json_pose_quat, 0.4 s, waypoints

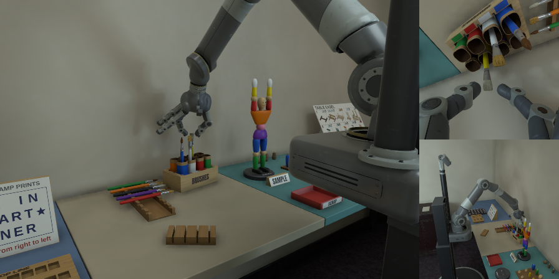R 726 131 206, 41 -5 -91, 31 95 9, 26, tips 0 -26 176, 30 123 158, 0 24 178, -30 123 159. Base. Camera -312 593 403, 87 -45 -20, -46 -89 0
{"arm": {"position": [0.726, 0.131, 0.206], "rotation": [0.211, 0.161, 0.964, 0.011], "gripper": 0.026, "thumb": [0.000, -0.026, 0.176], "index": [0.030, 0.123, 0.158], "middle": [0.000, 0.024, 0.178], "ring": [-0.030, 0.123, 0.159]}, "base": [0.000, 0.000, 0.000]}

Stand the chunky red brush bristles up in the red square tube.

{"arm": {"position": [0.726, 0.131, 0.221], "rotation": [0.210, 0.161, 0.964, 0.011], "index": [0.030, 0.125, 0.157], "ring": [-0.030, 0.125, 0.157]}}
